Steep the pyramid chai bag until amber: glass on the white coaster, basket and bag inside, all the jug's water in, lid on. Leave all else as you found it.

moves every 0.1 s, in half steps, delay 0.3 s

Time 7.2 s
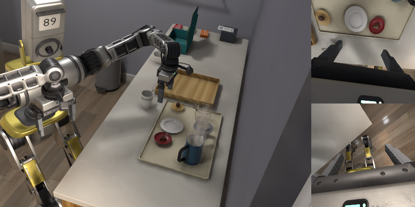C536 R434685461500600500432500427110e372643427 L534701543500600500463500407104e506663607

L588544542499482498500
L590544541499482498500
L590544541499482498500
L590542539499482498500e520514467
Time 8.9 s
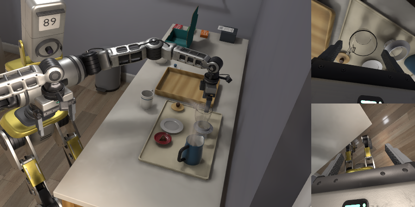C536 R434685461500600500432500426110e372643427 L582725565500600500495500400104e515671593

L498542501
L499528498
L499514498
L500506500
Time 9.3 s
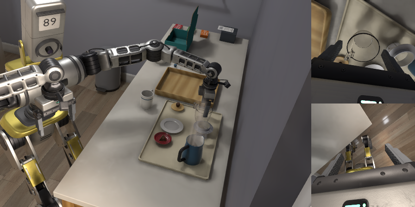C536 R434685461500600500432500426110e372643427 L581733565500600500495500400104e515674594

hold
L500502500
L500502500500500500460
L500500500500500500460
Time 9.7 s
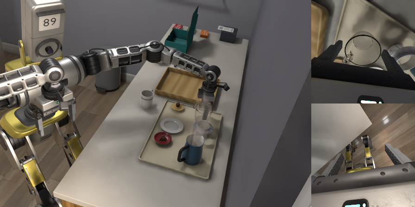C536 R434685461500600500432500426110e372643427 L581736565500600500495500400104e515675594

L500500500500500500460
L500500500500500500490
L500500500500500500490
L500500500500500500490
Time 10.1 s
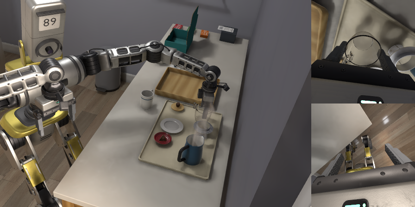C536 R434685461500600500432500426110e372643427 L581736565500600500495500400083e515675594

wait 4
L500484500
L498468499
L483456492500496500500
L466454482500494500500
L439468469500490500500
L415488457500488500500
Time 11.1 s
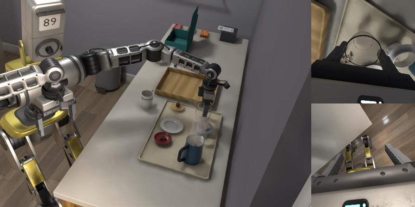C536 R435685461500600500432500426110e372643427 L580731564500600500496500400083e515673595

L404500452498486501500e478504548
L401502451499484502500e481504536
L404502454501484502500e486504525
L412502458501486502500
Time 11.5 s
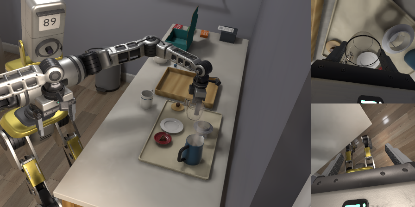C536 R435684461500600500432500426110e372643427 L566727558501600501503501400083e511673603

L433500467499490502500
L457500479499494502500
L480500489
L495500497500498500500
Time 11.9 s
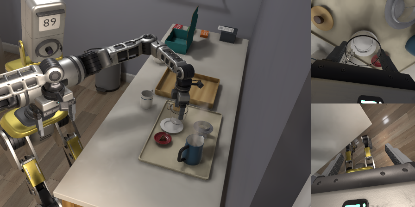C536 R434685461500600500432500427110e372643427 L547727548500600500514500401083e508674609

hold
L500500500
L500502500
L500512500
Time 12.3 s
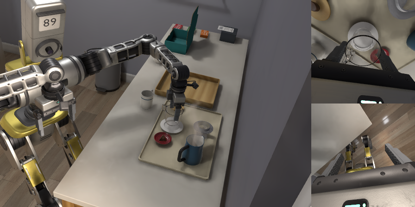C536 R435685461500600500432500426110e372643427 L543727547500600500516500401083e508674610

L500522500
L500528500
L500526500
L500518500
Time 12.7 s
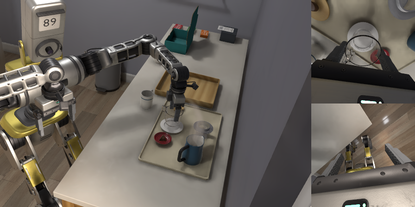C536 R434685461500600500432500426110e372643427 L543729547500600500516500401083e508674610

L500508500500500500516
hold
hold
hold
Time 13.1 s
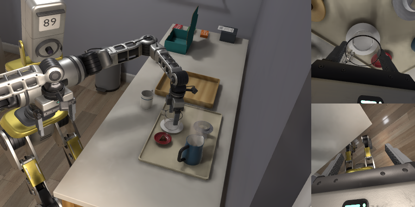C536 R434684461500600500432500426110e372643427 L543734547500600500516500401083e508675610

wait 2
L500486500
L502470499
L506450498
L515442496500500500479
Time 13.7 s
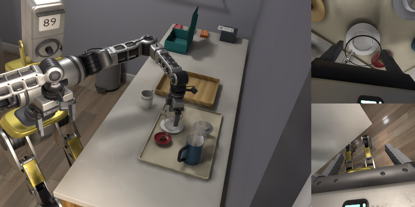C536 R434685461500600500432500426110e372643427 L543734547500600500516500401099e508675609

L542458486
L568482477e521466448
L587500469
L597506467
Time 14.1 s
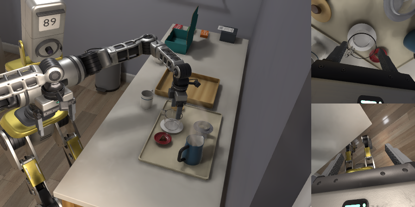C536 R434684461500600500432500426110e372643427 L546723546500600500516500401078e508673608

L597512469
L589510471
L566508477
L542506486
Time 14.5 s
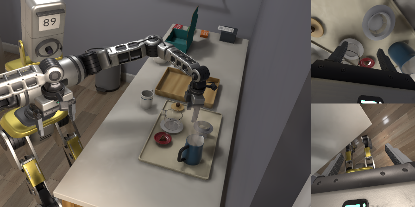C536 R434685461500600500432500426110e372643427 L567724538499600500516500401078e516668588

L521504494
hold
hold
hold
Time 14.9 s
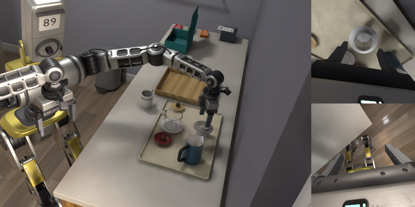C536 R434685461500600500432500426110e372643427 L577725535500600500516500401078e518669577

L500506500
L500516500
L501528502
L501536502
L500532500
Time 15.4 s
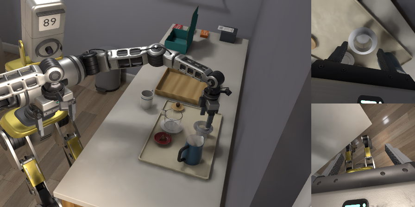C536 R434685461500600500432500426110e372643427 L577726535500600500516500401078e518670576

L500522500
L500512500
L500506500
hold
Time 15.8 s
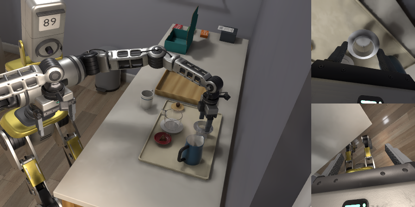C536 R434685461500600500432500426110e372643427 L578732535500600500516500401078e518673576

hold
L500500500500500500460
L500500500500500500460
L500500500500500500460
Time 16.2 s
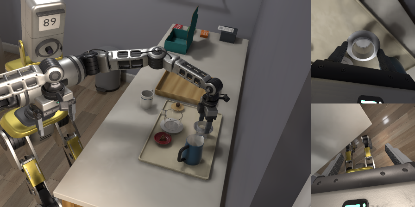C536 R434685461500600500432500426110e372643427 L578734535500600500516500401078e519673576

L500500500500500500490
L500500500500500500490
L500500500500500500490
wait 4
L500488500
L498472501
L494446502
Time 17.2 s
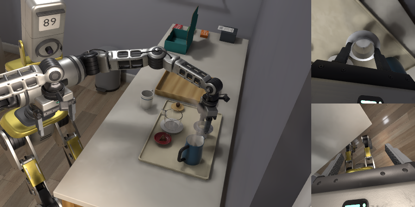C536 R434685461500600500432500426110e372643427 L578734535500600500516500401059e519673576

L487428504
L470418511
L450422516e482460553
L432440523
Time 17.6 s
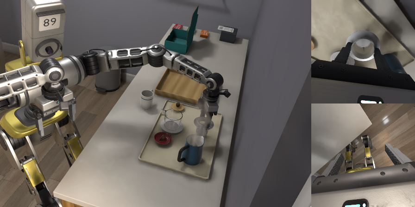C536 R435685461500600500432500426110e372643427 L577725535500600500516500401059e518671577

L416458528
L409474532
L409482532
L420490526
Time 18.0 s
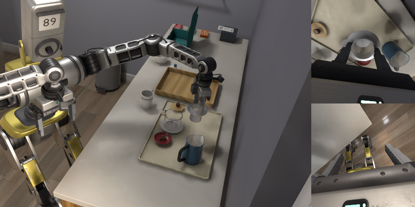C536 R434685461500600500432500426110e372643427 L565711539501600500516500401059e514663588

L437498520
L461510511
L483518505
L494514502
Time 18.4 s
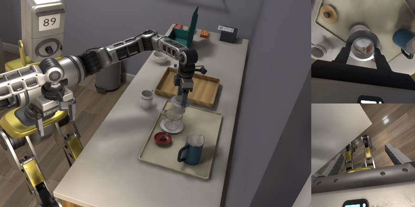C536 R434685461500600500432500426110e372643427 L547707545501600500516500401059e509666604

hold
hold
hold
L500510500
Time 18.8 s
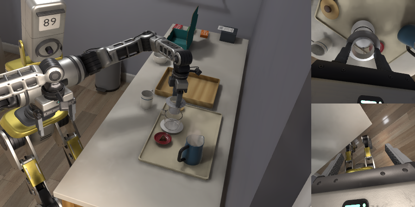C536 R435685461500600500432500426110e372643427 L543710547500600500516500401059e508669608

L500520500
L500536500
L502550499
L500560500
L500558500e499508504
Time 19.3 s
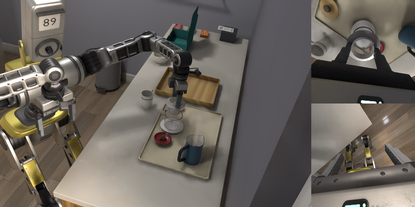C536 R434685461500600500432500426110e372643427 L543712547500600500516500401059e508670608

L500542500
L500524500
L500514500
L500508500500500500515
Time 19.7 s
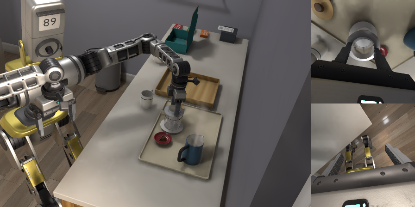C536 R435684461500600500432500426110e372643427 L543724547500600500516500401059e508673609

hold
hold
hold
hold
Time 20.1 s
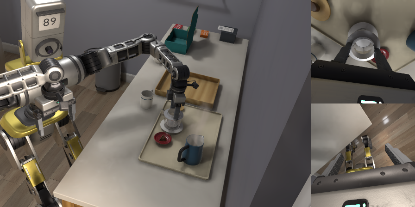C536 R434685461500600500432500426110e372643427 L543727547500600500516500401074e508673609

hold
L500484500
L499464498
L498434492
L494416485500500500462
L485418467
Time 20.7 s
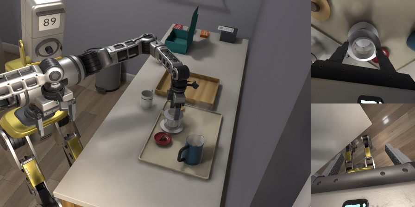C536 R435685461500600500432500426110e372643427 L543727547500600500516500401074e508673609

L475440447e510458462
L467482428e513460451
L463520419
L466556431
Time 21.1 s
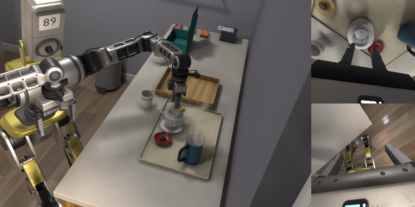C536 R434684461500600500432500426110e372643427 L542711543500600500516500401036e509668606

L476576451
L488586470
L493586483
L496568493
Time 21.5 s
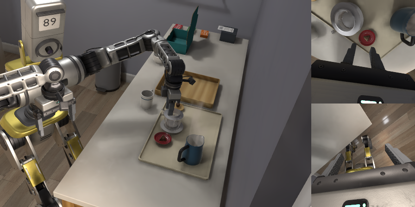C536 R434685461500600500432500426110e372643427 L534713527500600500516500401036e512663596

L498544499e503508497
L501520502
L502506499
hold
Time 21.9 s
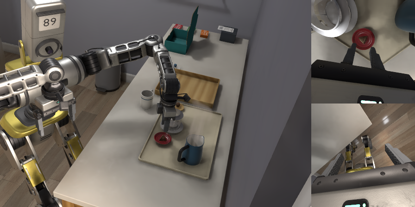C536 R435685461500600500432500426110e372643427 L532730523500600500516500401036e514667592

L500500500
L500500500500500500497
L500508500
L501518502500500500497
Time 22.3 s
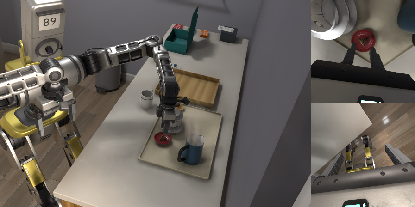C536 R434685461500600500432500426110e372643427 L532733523500600500516500401036e514667592

L499532502
L497540503500500500497
L499536502
L501524502500500500497
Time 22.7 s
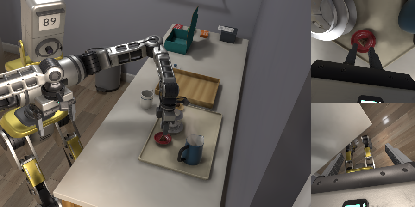C536 R434685461500600500432500426110e372643427 L532735523500600500516500401030e515668592

L500514500
L500506500500500500497
L500502500
L500500500500500500497
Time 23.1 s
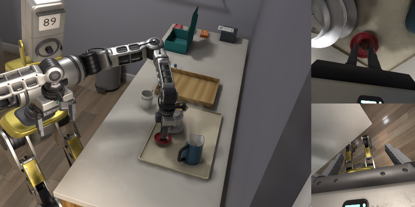C536 R434685461500600500432500426110e372643427 L532742523500600500516500401024e515670592

hold
L500500500500500500497
hold
L500500500500500500497
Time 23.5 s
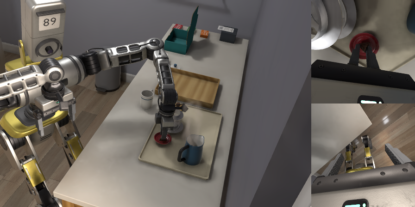C536 R434685461500600500432500426110e372643427 L532743523500600500516500401018e515671591

hold
L500500500500500500497
hold
L500500500500500500497
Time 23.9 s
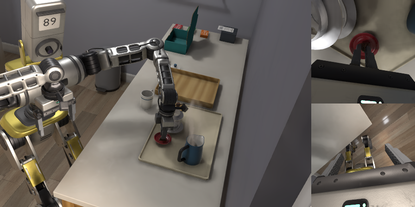C536 R434685461500600500432500426110e372643427 L532743523500600500516500401012e515671591

hold
L500500500500500500497
hold
hold
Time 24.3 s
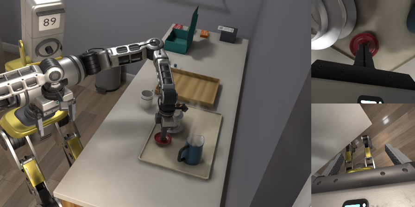C536 R434685461500600500432500426110e372643427 L532743523500600500516500401002e515671591

L500502500500500500507
hold
hold
hold
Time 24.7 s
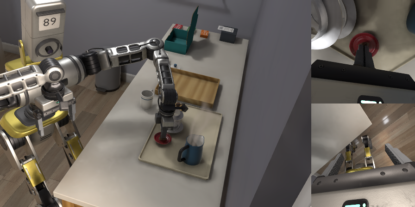C536 R434685461500600500432500426110e372643427 L532743523500600500516500401002e515671592

hold
hold
hold
hold
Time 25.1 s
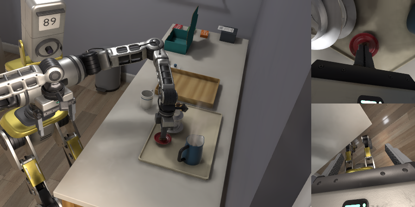C536 R434685461500600500432500426110e372643427 L532743523500600500516500401002e515671591

hold
L500500500
hold
hold
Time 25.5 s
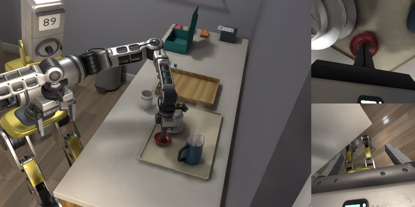C536 R434685461500600500432500426110e372643427 L532743523500600500516500401002e515671591

hold
L500486500
L501468502
L502440506
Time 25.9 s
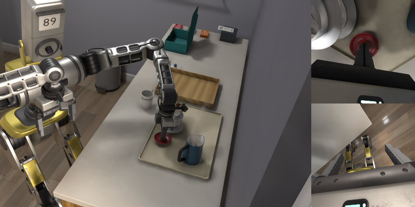C536 R434685461500600500432500426110e372643427 L532743523500600500516500401002e515671591

L506418513e488472516
L515408531
L524412549
L533430568
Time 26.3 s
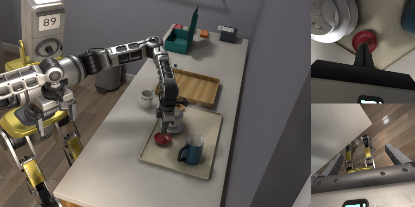C536 R435685461500600500432500426110e372643427 L532734524500600500516500401002e515669593

L538448577
L534474571
L526498557
L517516533
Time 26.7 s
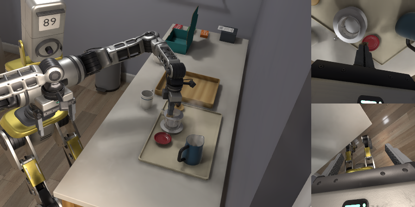C536 R434685461500600500432500426110e372643427 L538717536500600500516500401002e511667601

L508524514
L501520504
L500508500
hold
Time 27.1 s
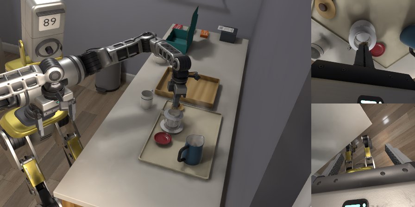C536 R434684461500600500432500426110e372643427 L543717546500600500516500401002e508671608

hold
L500510500
L500522500
L501540502
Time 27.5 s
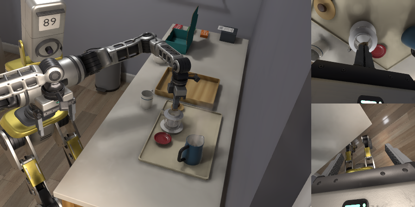C536 R434685461500600500432500426110e372643427 L543718546500600500516500401002e508672609

L500556500
L500564500
L500562500
L500546500
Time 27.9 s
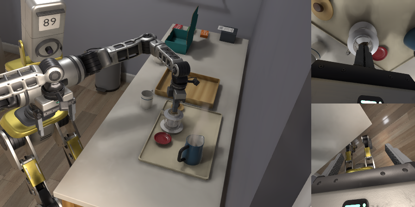C536 R434685461500600500432500426110e372643427 L543725547500600500516500401002e508673609

L500530500
L500516500
L500508500500500500513
hold
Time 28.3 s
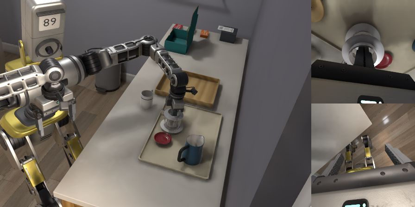C536 R434685461500600500432500426110e372643427 L543736547500600500516500401002e508676609

hold
hold
hold
hold
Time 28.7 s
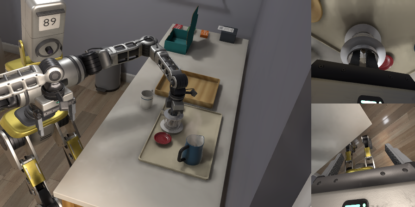C536 R434685461500600500432500426110e372643427 L543738547500600500516500401015e508676609

L500486500
L500466500
L500438500
L501420498
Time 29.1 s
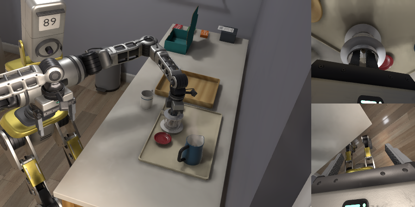C536 R434685461500600500432500426110e372643427 L543738547500600500516500401015e508676609

L502422485501496498500
L505438467501492496520
L510464439502486491500
L516484415504480486500e525456427
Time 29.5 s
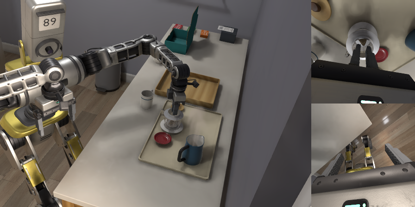C536 R434684461500600500432500426110e372643427 L543724546500600500517500401015e508674609

L518494400505476482500
L517496396505474482500
L516498394506472484500
L518496393508474483500
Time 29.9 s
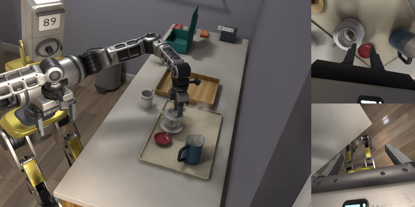C536 R435684461500600500432500426110e372643427 L546717531508600503528501404035e512667599

L517496396507474481500
L516496400508474483500
L515498411508478485500
L513502426507482488500
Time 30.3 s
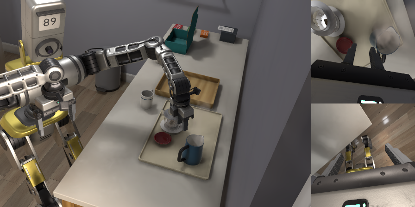C536 R434685461500600500432500426110e372643427 L549716508519597511547501412035e516660574

L508512454504488493500
L504520478
L503516495499500498500
hold
